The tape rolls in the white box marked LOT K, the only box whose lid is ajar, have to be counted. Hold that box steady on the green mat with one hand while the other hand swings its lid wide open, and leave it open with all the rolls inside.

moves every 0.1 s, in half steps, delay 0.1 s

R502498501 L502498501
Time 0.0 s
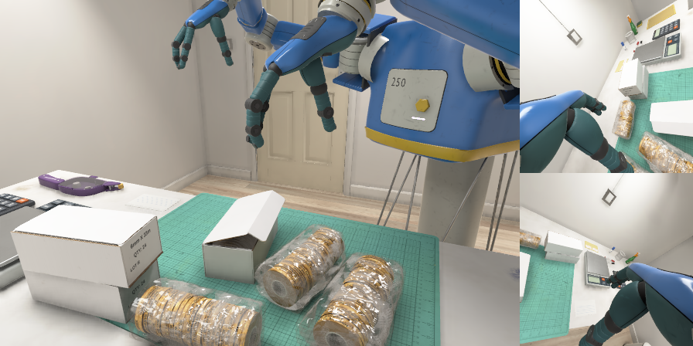C520 R467504453500600500411500454096t515488623i521606624m504606625e503484542 L509524358500600500589500546096t515512623i521394624m504394625e594511327

Lt500501499i500498499
Lt500508497i500491496m500495498
Lt499515492i500485492m500486492
Lt499520487i500478485m500483488
Lt502517488m500484488
Lt499510491i500489490m500491492
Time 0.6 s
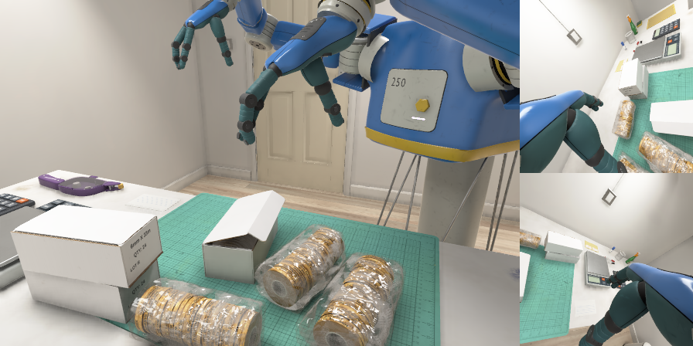C520 R467504453500600500411500454096t515488623i521606624m504606625e503484542 L509524358500600500589500546096t515529614i521378616m504380616e594511327

Lt500505495i500494494m500492494
Lt499502497m500495496
Lt500500499i500501500m500499499
R504496499502494501500 L503500511496502501500t500495505i500507506m500505505
R504496499508484501500 L500506527492506499500i500507505m500505504
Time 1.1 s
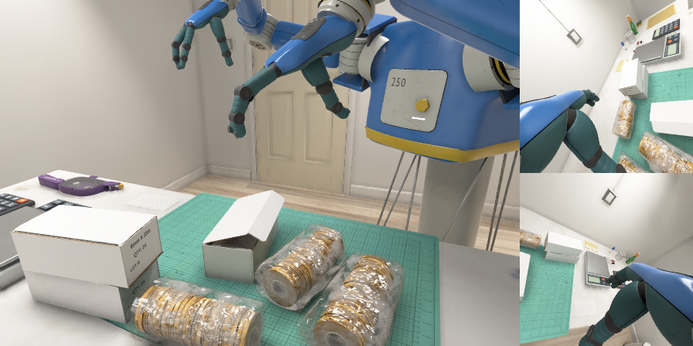C520 R467504453500600500411500454096t515488623i521606624m504606625e503484542 L509524358500600500589500546096t515536607i521371608m504371609e594511327

R503496497512474502500 L497516549485512500500i500505504m500505504
R504498495516466501500 L494524565482516498500t500497502m500501500
R505500491516464501500 L493528575478518497500t500495502i500506503m500503501
R508502488516464501500 L494530578476518496500t500500499i500501500m500501501
R509504484516464501500 L494530578477518499500t500497501i500504502m500502501
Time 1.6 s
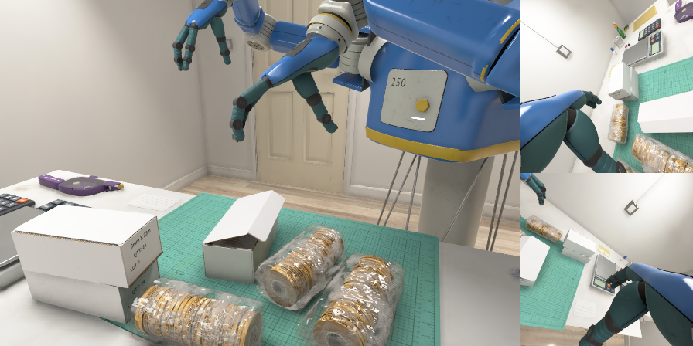C520 R468505452498599512426506433096t515488623i521606624m504606625e501485540 L507530372501599484594505534096t515529613i521380614m504377613e586512331

R512504481518462502500 L495530576477520499500t501490506i500508504m500504502
R515506473519462500500 L494532578477520499500t500500501i500499499m500501500e445488533
R518508470517464499500 L495534576478518497500t500494503i500503501m500503501e445476535
R519510466516464501500 L495534576478518497500t500506497i500493497m500498500e443480540
R522510463516464501500 L495536576478520497500m500498500e444488545
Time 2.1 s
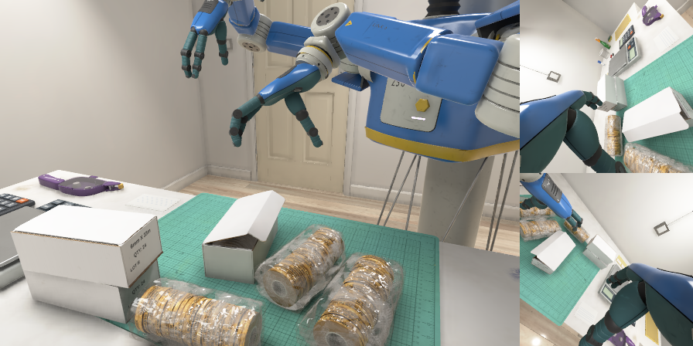C520 R471507446491596526451518415096t515488623i521606624m504606625e497485532 L505539391498593464598508517096t515524616i521383616m504380615e572510339

R524512459518464502500 L495536574477520499500e444480549
R525514454516464501500 L494538572477518499500e445482554
R529516450516462501500 L494538570477518499500t500501499e447496561
R530518447516462501500 L494542570478518497500e450508564
R530520445516464501500 L493542567478518497500e453508567
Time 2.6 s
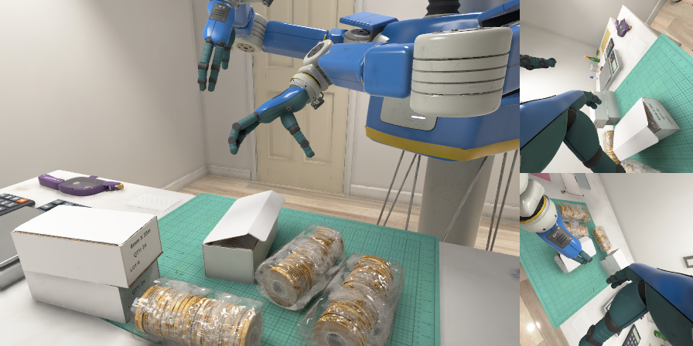C520 R476511435480591536481532407096t515488623i521606624m504606625e493486519 L503549409492584446600508499096t515529614i521378614m504378615e557507353

R534524440518464502500 L493546567478520497500
R535524438518464502500 L492550563477520499500
R536526434516464501500 L494554559477520499500
R538528434516464501500 L494556544480518498500
R538530434516464501500 L493554529482514498500
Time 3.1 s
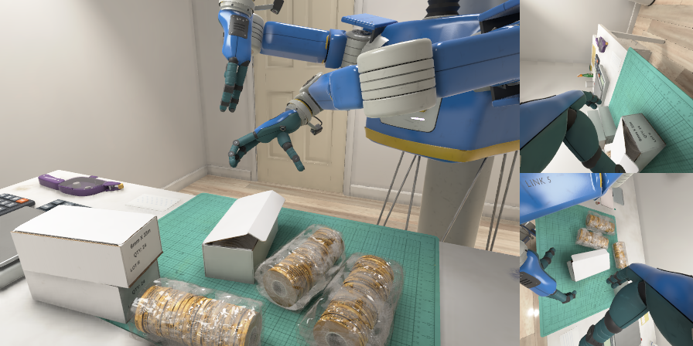C520 R483518420467585541510546412096t515488623i521606624m504606625e490487500 L500562424484571432598504481096t515529613i521378614m504378615e547510370

R538532433518462502500 L494546513485512500500
R537532432516462501500 L497534501490510499500
R538536434516462501500e516504423 L500518494494506500500
R537538436516464501500
R536538440516464501500 L503498499
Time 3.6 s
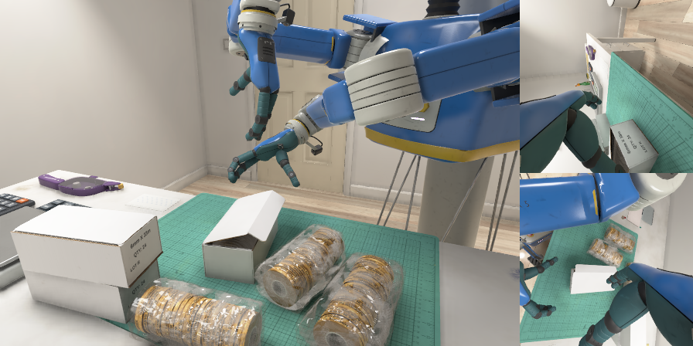C520 R492527403453578540537559428096t515488623i521606624m504606625e493489480 L498571426479564426596500473096t515529613i521378614m504378615e545514377

R532540445516464501500
R529542450516462501500 L502498501
R527544456516462501500
R522544463516464501500
R520544471516464501500
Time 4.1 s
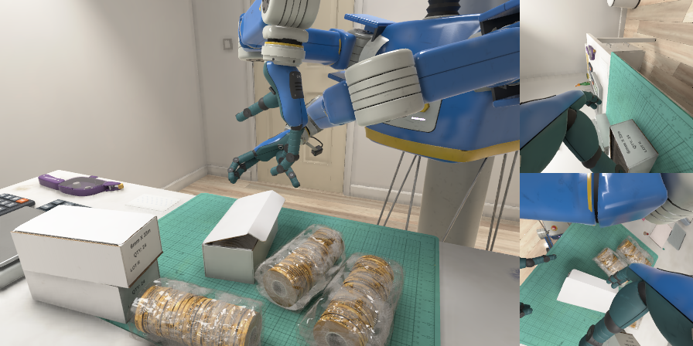C520 R498538390440572534556569454096t515488623i521606624m504606625e499493463 L498571426479564426596500473096t515529613i521378614m504378615e545514377

R515538480516464501500
R512536489516466501500
R508528496513472500500
R504518499510478501500
R502508501506484500500
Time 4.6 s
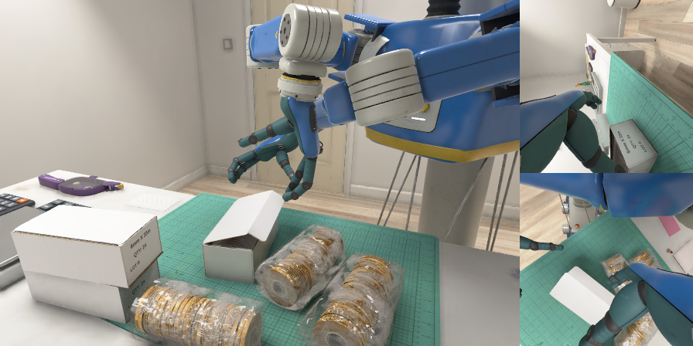C520 R501547385431568526565573481096t515488623i521606624m504606625e504497454 L498571426479564426596500473096t515529613i521378614m504378615e545514377

hold
hold
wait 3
R503496503 L504496501
R503494503
hold
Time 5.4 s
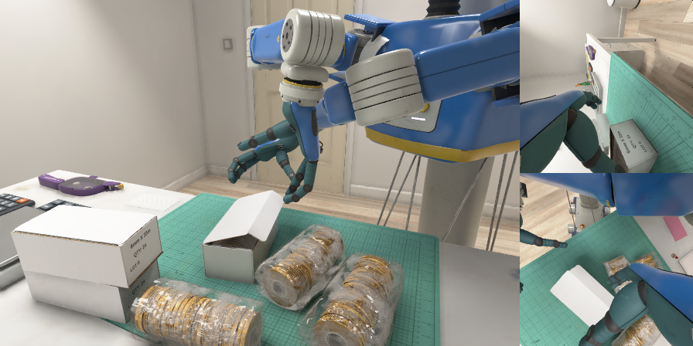C520 R501548385430567523566574486096t515488623i521606624m504606625e504497454 L498571426479564426596500473096t515529613i521378614m504378615e545514377

L501496503
hold
hold
R504500501 L499508491e502498492
R504504501 L493524475t500499500i500502501m500501501e507504483
R504512501 L489538456t500499501m500501500e514510471
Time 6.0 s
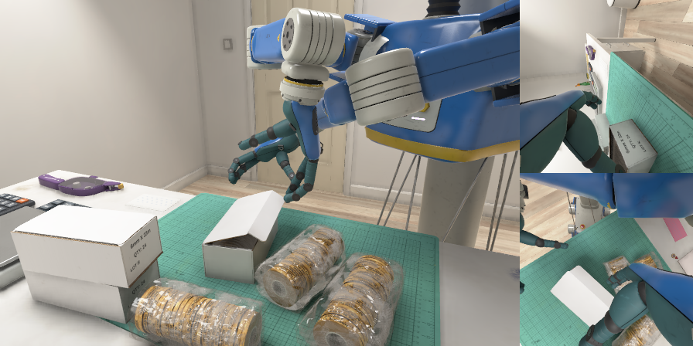C520 R501548385430567523566574486096t515488623i521606624m504606625e504497454 L498572425479564426596500473096t515529613i521378614m504378615e545514376

R502516501 L486548445501500498500t500495502i500504502m500502500e518516464
R502520501 L485548443t500497502i500505504m500505504e518514464
R501520503 L487540450m500504503
R501520503 L492528466i500504503m500503503
R499518504 L497520478i500506503m500505503
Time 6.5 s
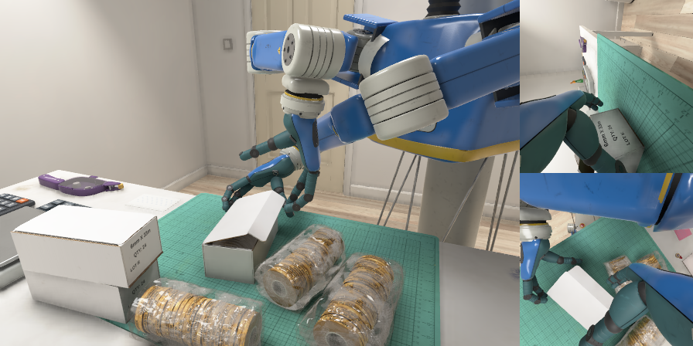C520 R501553385430567524566574486096t515488623i521606624m504606625e504500454 L494584412479564426596499473096t515525616i521383618m504382618e548517369

R499518502 L497510489t500498501i500506503m500504503
R499518502 Lt500496502i500505503m500504503
R499520502 Lt500496503i500503502m500504503
R499520504 Lt500496503i500503503m500505503
R499520504499500502500 Lt500496503i500504503m500505503
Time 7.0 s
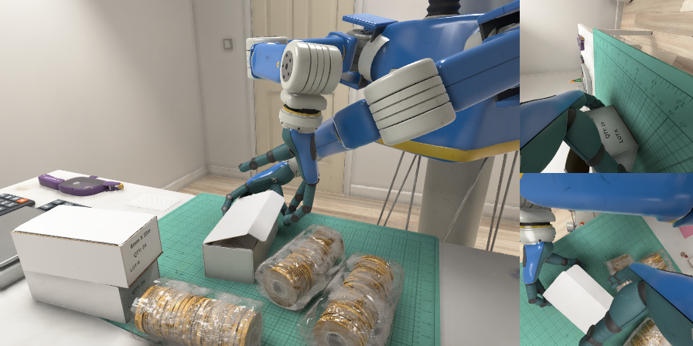C520 R500559386430567524566574486096t515488623i521606624m504606625e504503454 L494586410479564426596499473096t515522618i521390622m504388622e550518367

R499518502 Li500505503m500505503
R499516502 Lt500493503i500506502m500505501
R499514502 Lt500493503i500501501m500506501
R499512502 Lm500505500
R499508502 Lt500496501i500498499m500505500
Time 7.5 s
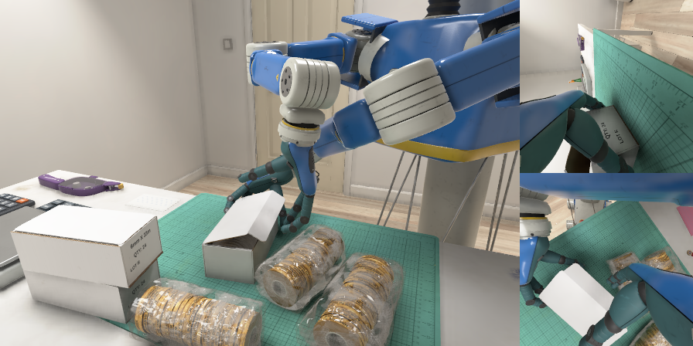C520 R500564386429567523565574485096t515488623i521606624m504606625e504506454 L494586410479564426596499473096t515514622i521394624m504396625e550518367

Lt500501500m500505500
R502500501 Lm500505500
R502498501 Lm500505500
Lm500505500
Lt500497501i500501500m500501500
Lt500491503i500504501
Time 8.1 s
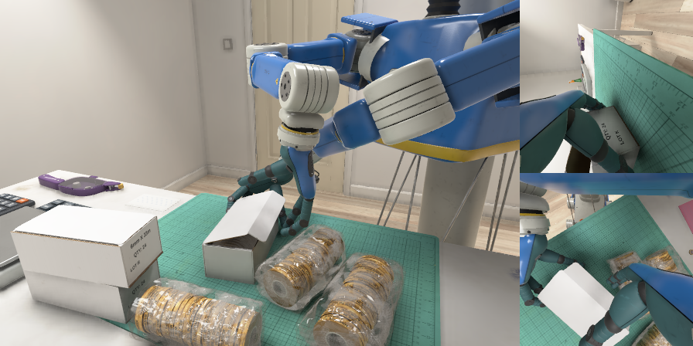C520 R499565386429567523565574485096t515488623i521606624m504606625e504507454 L494586410479564426596499473096t515516622i521395624m504403625e550518367

Lt500487504i500506502m500502500
Lt500486504i500507502m500504500
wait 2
R486502506e497498503
R472506510502500501500e495500509
R467504510e494498511
R477498507
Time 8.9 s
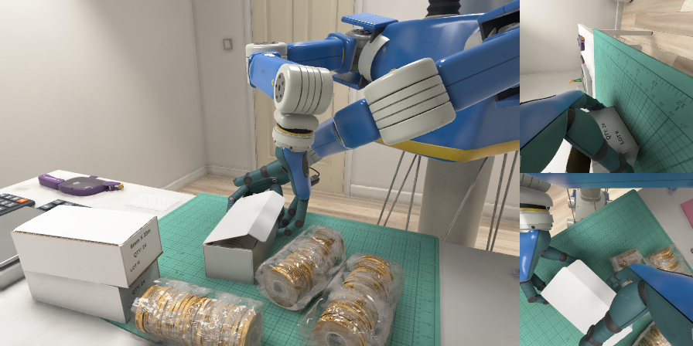C520 R497565387429567524565574486096t515488623i521606624m504606625e503506455 L494586410479564426596500473096t515513623i521396625m504404625e550518367

R488490505
R495484503
R495474503
R490466505
R481460507
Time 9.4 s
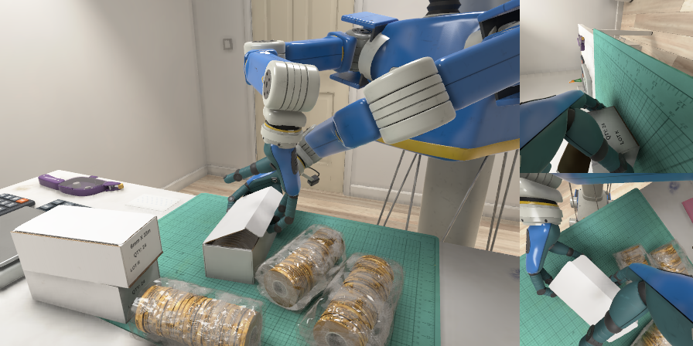C520 R493563388429567524565574486096t515488623i521606624m504606625e502505456 L494586410479564426596500473096t515513623i521396625m504404625e550517367

R472458510
R462456513i500499500
R455454515
R447456515
R439460518500500500500
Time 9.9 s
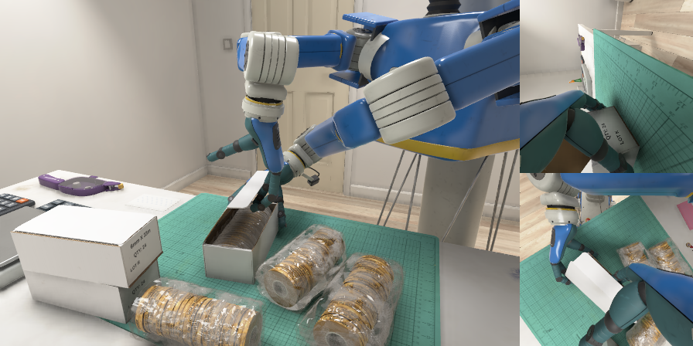C520 R485553390429567524565574486096t515488623i521605624m504606625e500499460 L494586410479564426596500473096t515513623i521396625m504404625e550517367

R433468520
R428476523
R426494522
R426510520
R435528519
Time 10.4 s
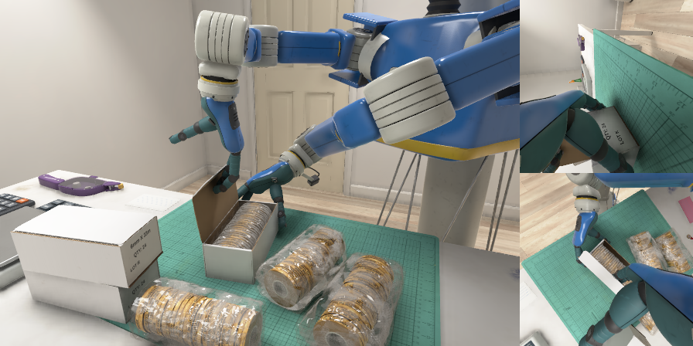C520 R467547395430567524566574486096t515488623i521605624m504607625e498497463 L494586410479564426596500473096t515513623i521396625m504404625e550517367

R446536516
R460544512
R472542508
R484536505
R492526504
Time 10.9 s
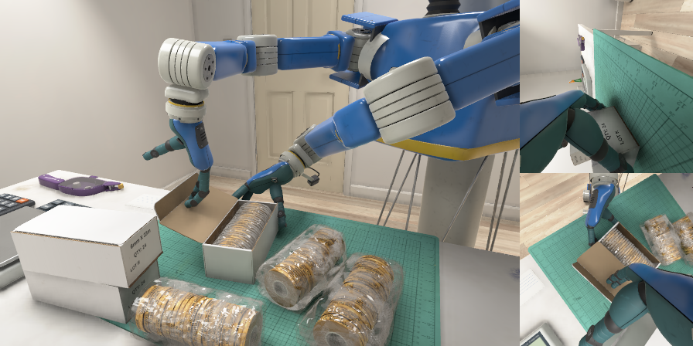C520 R454556399430567524566574486096t515488623i521605624m504607625e498502463 L494586410479564426596500473096t515513623i521396625m504404625e550517367

R499514502 Lt500490503
R502504501
R502498501
hold
R502494501 Lt501491502i499504501m500502500
R504484499 Lt500497501i500501500m500501500
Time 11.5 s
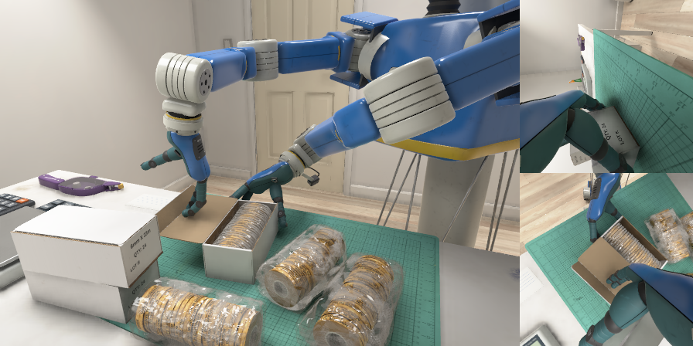C520 R452560399429567524565574486096t515488623i521605624m504606625e499504463 L494586410479564426596500473096t515514622i521397625m504404625e550517367

R508470501 Lt500502499i500499500m500499500
R510452501e499472502 L504496501t500505498i500496499m500496500e498500499
R510436503 L504494506t500506497i500494498m500494500
R504420506 L508488515t500511493i500482488m500480493
R499414510 L508478528t500514491i500483489m500477490
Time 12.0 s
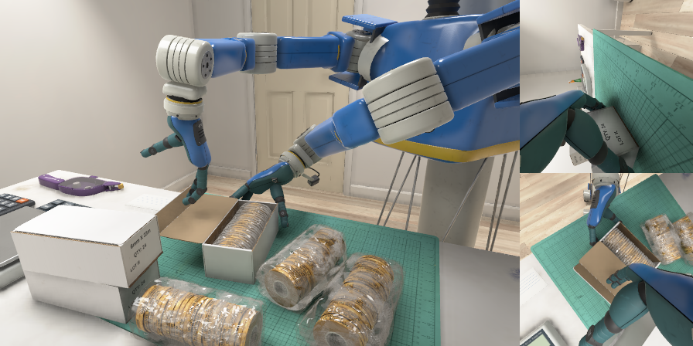C520 R453552399429567524565574486096t515488623i521605624m504607625e498499464 L494586410480564426596499473096t515517621i521393624m504401625e549518367

R493416515 L513466544t498509494i500487491
R488424519 L516454555t500504497i500495496
R483432520 L517444558m500497498
R482440517 L517436558t501500500
R482450517 L515430551e483470532
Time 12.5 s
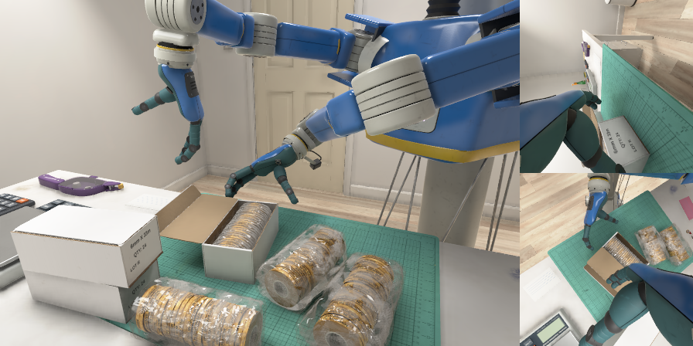C520 R451532403429567524566574486096t515488623i521605624m504606625e498490466 L497577421479564426596499473096t515529613i521377613m504378615e546516373

R484456516 L516430543
R488468511 L511440531
R494478506 L508454521
R497488503 L505474512
L503488503
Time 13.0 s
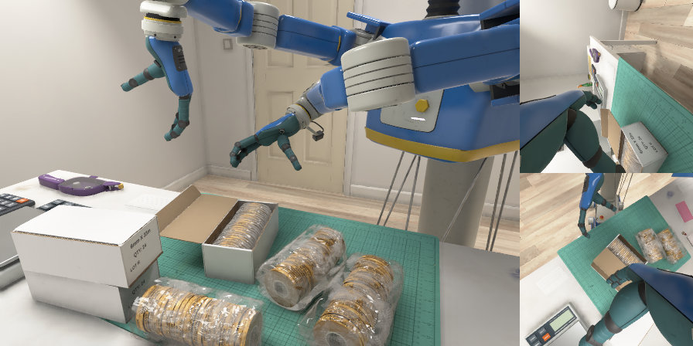C520 R447523406429567524566574486096t515488623i521605624m504606625e499485466 L500562431479564426596499473096t515529613i521377613m504377615e543509380

hold
hold
hold
hold
R504498499
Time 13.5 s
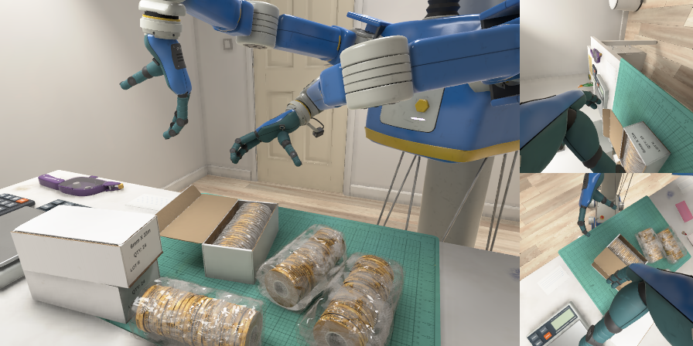C520 R446523406429567524565574486096t515488623i521605624m504606625e499485466 L500561432479564426596499473096t515529613i521377613m504377615e543509380

hold
hold
R504496499
hold
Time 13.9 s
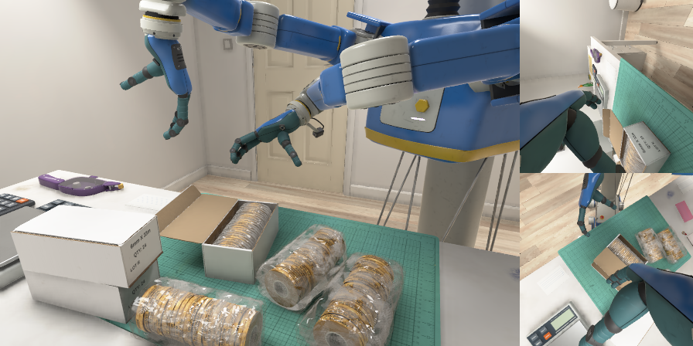C520 R446523406429567524565574486096t515488623i521605624m504606625e499485466 L500561432479564426596499473096t515529613i521377613m504377615e543509380

hold
hold
hold
hold
hold
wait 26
done
